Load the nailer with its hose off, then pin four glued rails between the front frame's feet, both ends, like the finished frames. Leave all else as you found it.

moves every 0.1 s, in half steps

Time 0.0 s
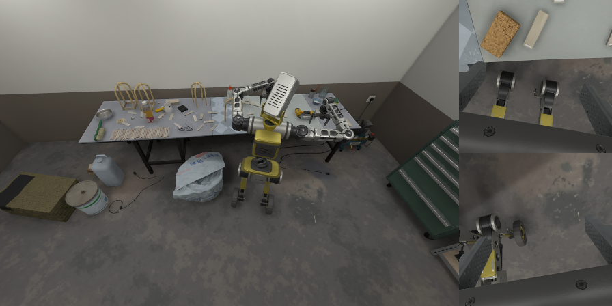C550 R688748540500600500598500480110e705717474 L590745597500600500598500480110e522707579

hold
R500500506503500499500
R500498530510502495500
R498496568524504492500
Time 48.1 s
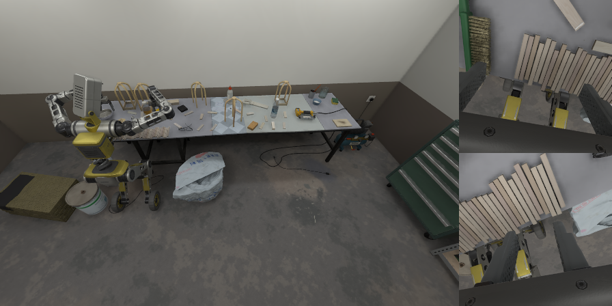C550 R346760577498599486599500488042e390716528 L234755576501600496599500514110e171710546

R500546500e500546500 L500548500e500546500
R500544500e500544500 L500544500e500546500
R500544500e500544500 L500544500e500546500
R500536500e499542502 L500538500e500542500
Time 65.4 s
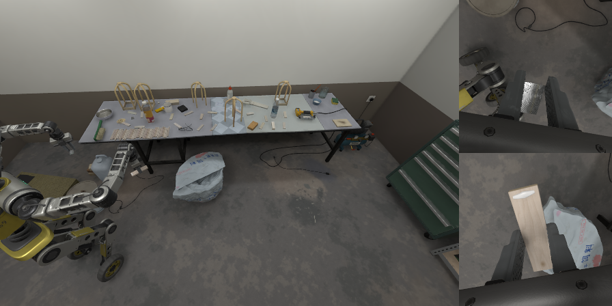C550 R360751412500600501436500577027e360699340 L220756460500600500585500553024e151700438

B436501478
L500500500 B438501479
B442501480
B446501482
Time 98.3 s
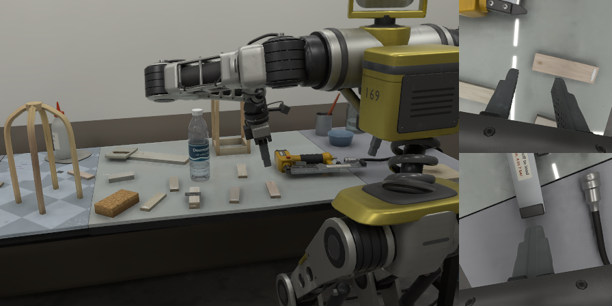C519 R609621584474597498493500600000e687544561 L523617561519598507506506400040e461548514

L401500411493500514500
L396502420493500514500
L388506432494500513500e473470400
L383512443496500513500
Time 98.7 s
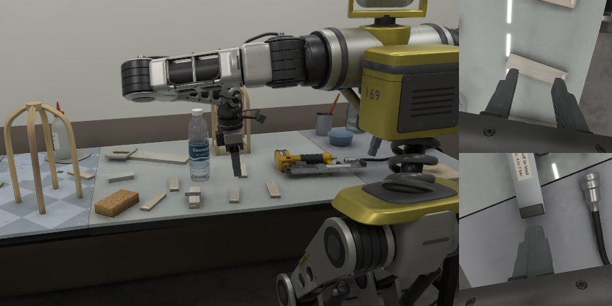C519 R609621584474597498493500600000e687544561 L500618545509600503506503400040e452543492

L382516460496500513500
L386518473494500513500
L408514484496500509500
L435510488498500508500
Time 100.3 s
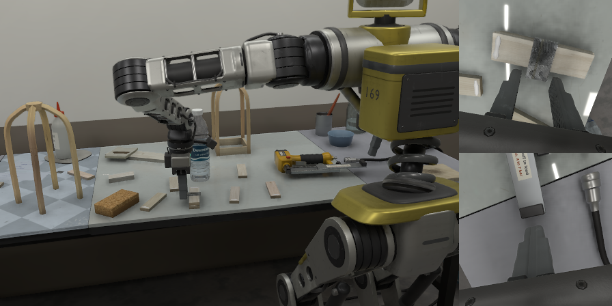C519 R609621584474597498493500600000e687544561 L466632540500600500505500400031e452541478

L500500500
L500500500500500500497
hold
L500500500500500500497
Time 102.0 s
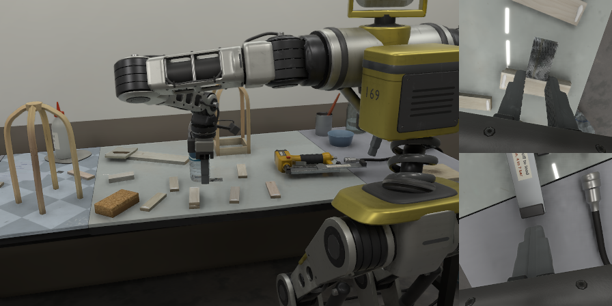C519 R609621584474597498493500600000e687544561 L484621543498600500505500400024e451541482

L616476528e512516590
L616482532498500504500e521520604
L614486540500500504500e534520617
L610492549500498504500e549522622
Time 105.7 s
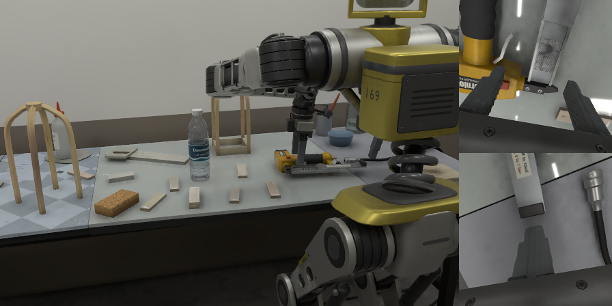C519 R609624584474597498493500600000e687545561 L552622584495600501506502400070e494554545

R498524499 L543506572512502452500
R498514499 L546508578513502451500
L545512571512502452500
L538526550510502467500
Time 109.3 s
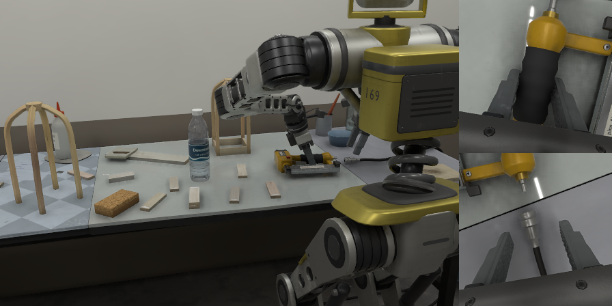C519 R600624605469595507493490599055e677547569 L566633603537592512506511401037e501567543

R500500500
R500504500
R504522497
R505542494500498500500
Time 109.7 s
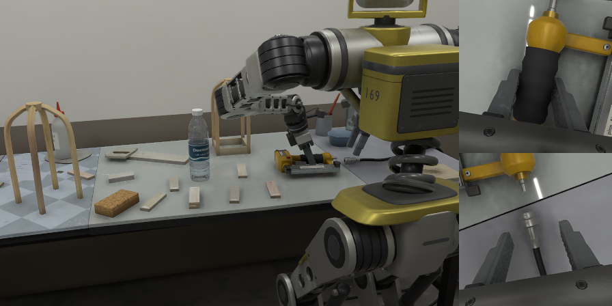C519 R600626605469595508493490599055e677548569 L566633603537592512506511401037e501567543

R505548494
R501540498500498500460e491508505
R501522498500500500460
R500506500500500500460
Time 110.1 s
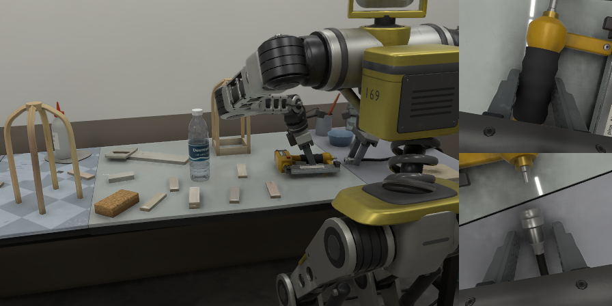C519 R601634605468595507492490599025e676550570 L566633603537592512506511401037e501566543

R500502500500500500475
hold
hold
R500500500
R493496501
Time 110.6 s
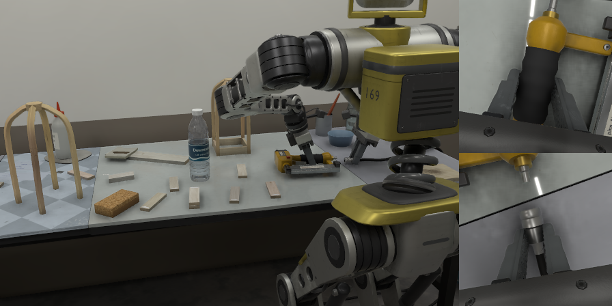C519 R601634605469595507492490599019e676550570 L566633603537592512506511401037e501567543

R485490504
R479486506
R480488504
R483492503
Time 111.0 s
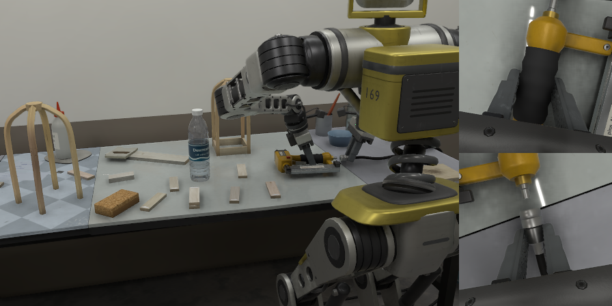C519 R597632605469595507492490599019e673550571 L566633603537592512506511401037e501567543

R484496501502500501500
R480500499506500501500
R479500498513500502500
R478500500520500501500
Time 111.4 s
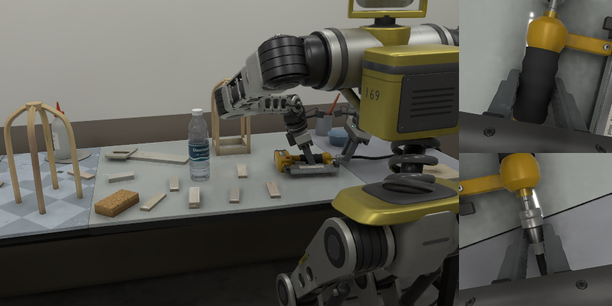C519 R594631606469594514493483598019e672551572 L566633603537592512506511401037e501567543

R471500499523500502500
R466498497522498504500
R459496493517498506500
R454494493497496505500
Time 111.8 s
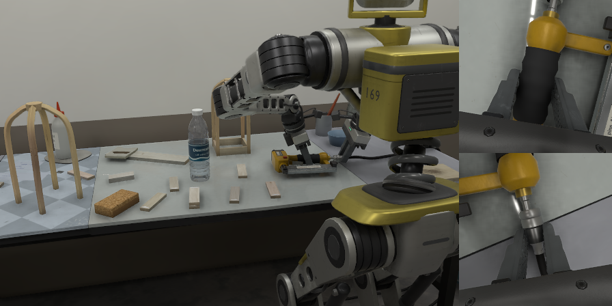C519 R592632606471592527494470595019e672553572 L563633604536593513506511401037e499566542

R452494490477496506500
R452494490459496507500
R452492488450496507500
R452492490454496508500
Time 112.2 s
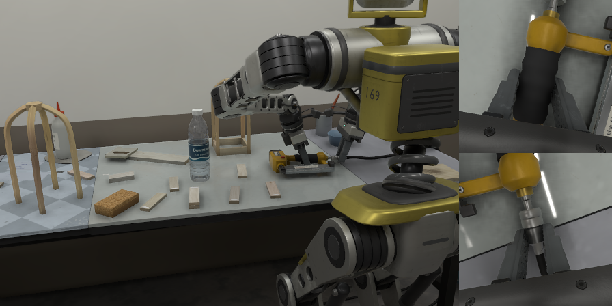C519 R590632605474597498494500600019e665552576 L562633604534593513507511401037e499566542

R452490490468496511500
R453490492497498512500e480500508
R454492493523498511500e501488503
R456492494542496514500e513494495
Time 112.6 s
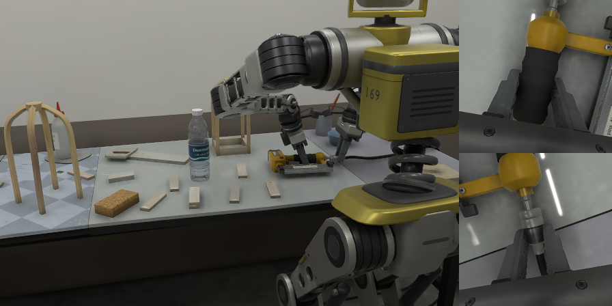C519 R589632606475597502494497600019e663551577 L561633604534593513507511401037e498566542

R456492494548494517500e518502491
R457490492531494515500
hold
R456490490501492512500
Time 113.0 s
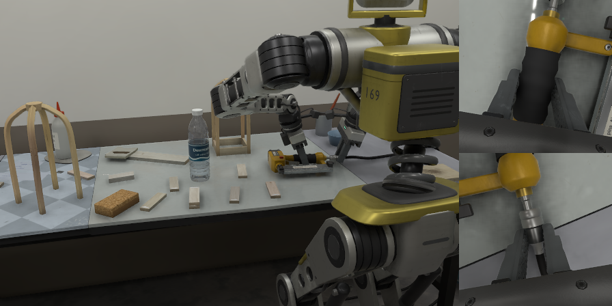C519 R589632606473594520494478597019e667550575 L561633604534593513507511401037e498566542

hold
hold
R476492490489494513500
R491492491479494512500
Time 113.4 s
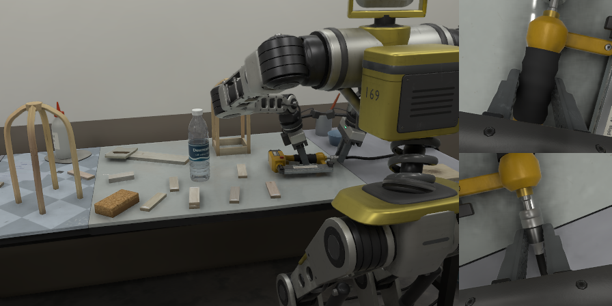C519 R590632606472595515493483598019e667550575 L561633604534593513506511401037e498566542

R490492493467496508500
R483492494460498505500
R477492493464498505500
R474492494475498506500
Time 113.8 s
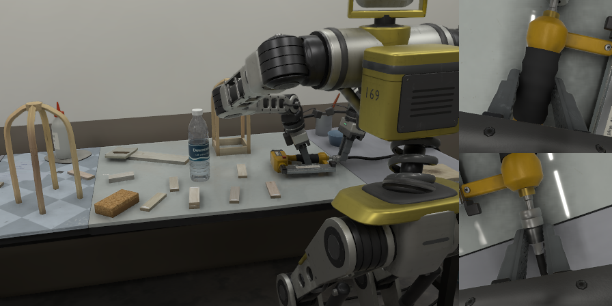C519 R591632605473596490493508599019e664550577 L563633604534593513507511401037e499566542

R473494496498498508500
R471494499522498509500
R473494500542498509500
R471494499550498511500
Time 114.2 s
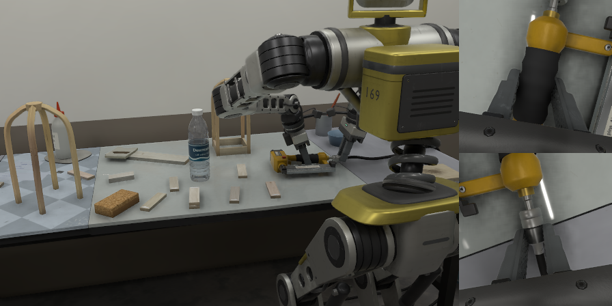C519 R591632605472596509493489599019e666549576 L563633604534593513507511401037e499566542

R470494497546496511500
R470492497534494512500
R469492496519494511500
R470492494
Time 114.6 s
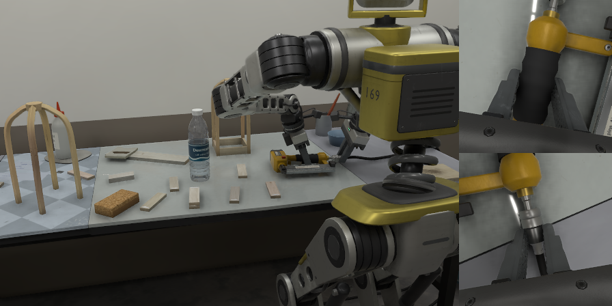C519 R591632606470591529494468594019e670551573 L563633604534593513506511401037e499566542

hold
hold
R477494493488496507500
R481494493473496505500
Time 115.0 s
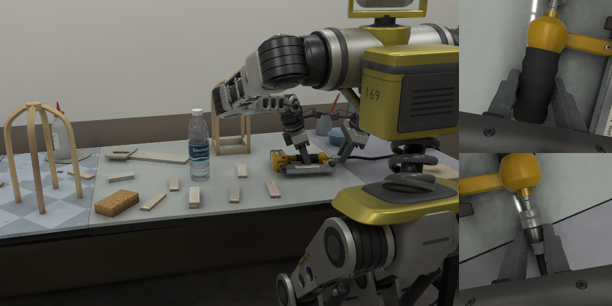C519 R591632606471593523494474596019e670551573 L563633604534593513507511401037e499566542

R481494493458496504500e474494516
R478494494447498503500e464506518
R477494493453498506500
R474494494468498507500
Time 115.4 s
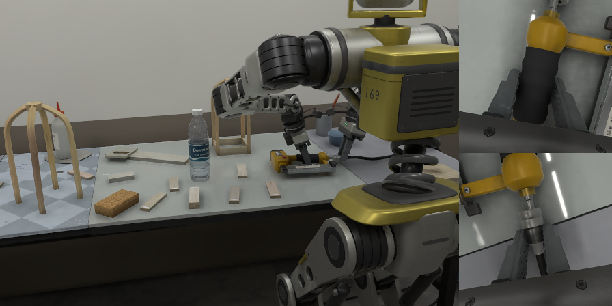C519 R591632605472596491493507600019e665551576 L563633604534593513507511401037e500566542

R473494496495498506500
R471494499519498507500
R473494500542498509500
R473494500552498512500
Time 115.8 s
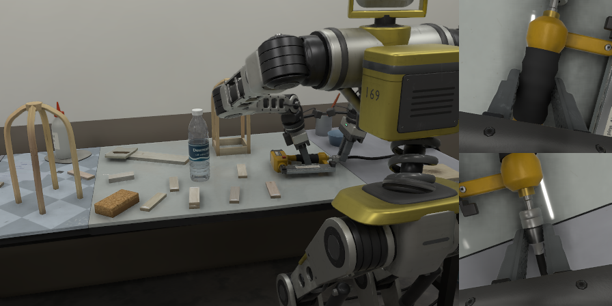C519 R591632605472596509493488599019e666550576 L563633604534593513507511401037e499566542

R471494499546496511500
R470492497535496510500
R469492496520494510500
R470492494
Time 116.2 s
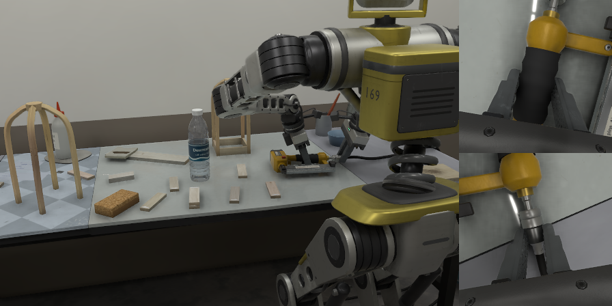C519 R591632606471591529493468594019e670552573 L563633604534593513507511401037e499566542

hold
hold
R477494493488496507500
R479494492472496507500
R481494493458496504500
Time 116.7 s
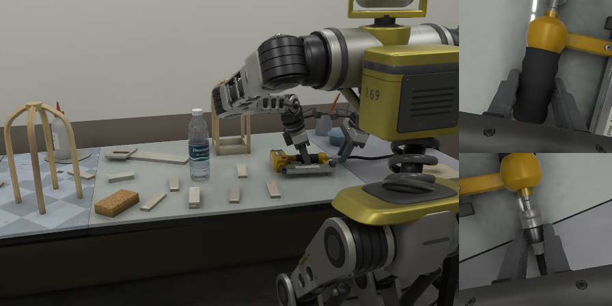C519 R591632605471594520493477597019e669550574 L563633604534593513507511401037e499566542

R478494494449498504500
R476494495454498504500
R474494494466498506500
R473494496492500507500
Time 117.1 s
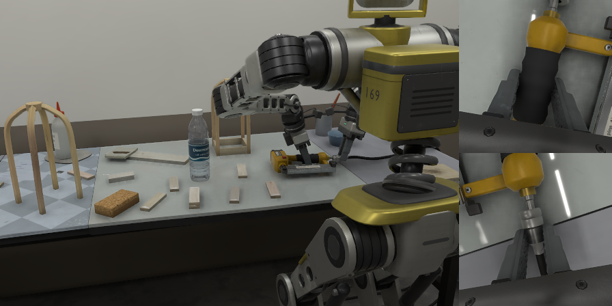C519 R591632605473596489493509599019e663550577 L563633604534593513507511401037e500566542

R472494498518500509500e504492500
R473494500539498510500e515484496
R473494500550496511500e522490491
R471494499546496511500e519504489
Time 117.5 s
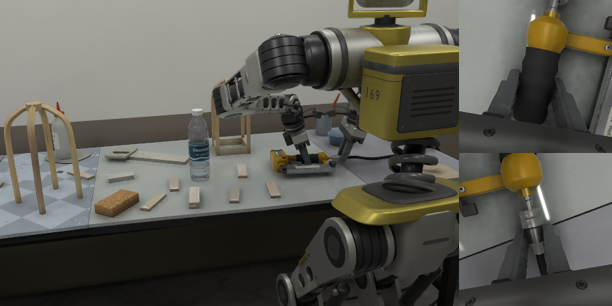C519 R591632605472595513493485599019e667548576 L563633604534593513507512401037e499566542

R470492497537496511500
R470492497522496511500
hold
R471492495501494507500
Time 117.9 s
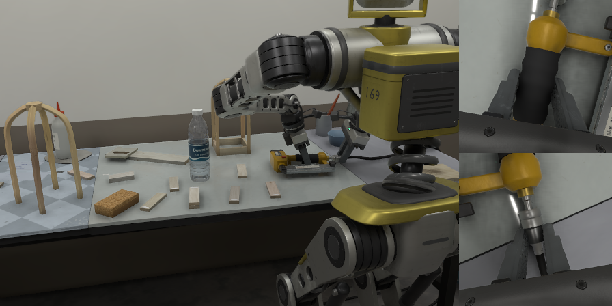C519 R591632606470591529494468595019e670549574 L563633604534593513506511401037e499566542

hold
hold
R485494495492494507500
R500494496483496507500
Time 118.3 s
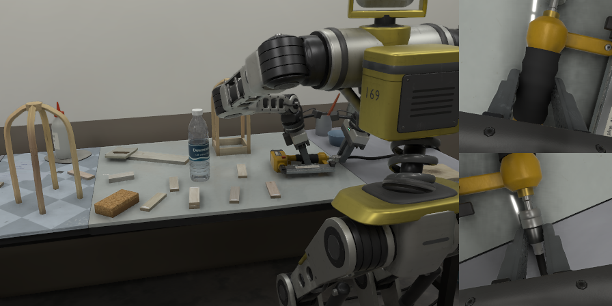C519 R591632606471592527493470595019e670549574 L563633604534593513506512401037e499566542

R512494497479496507500
R518496500476498504500
R520498501478500500500 L512500497
R515498501483500498500
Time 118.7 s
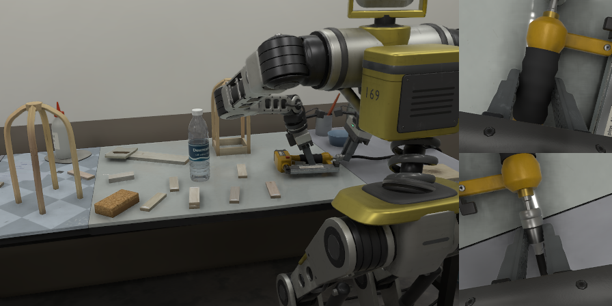C519 R595631605468594511492486599019e671546574 L566633604536592513506511401037e501566543

hold
hold
hold
R498500499
R494500499
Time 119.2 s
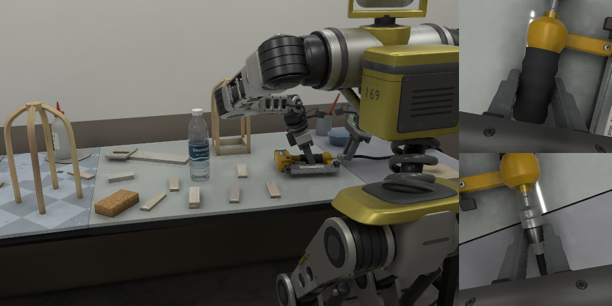C519 R595631605469595508492490599019e671546574 L566633603536592513506511401037e501566543

R489500499
R487500500
R487500500
R485498499
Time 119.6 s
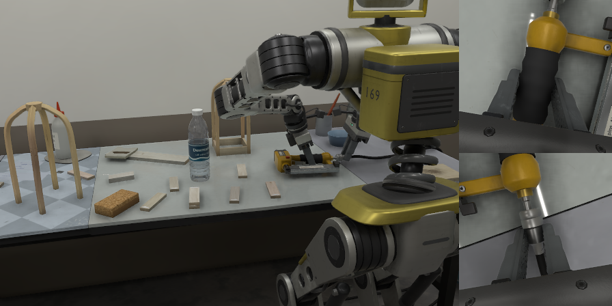C519 R594631605470595508492490599019e670546575 L566633603536592513506511401037e501566543

R485498499
hold
hold
hold
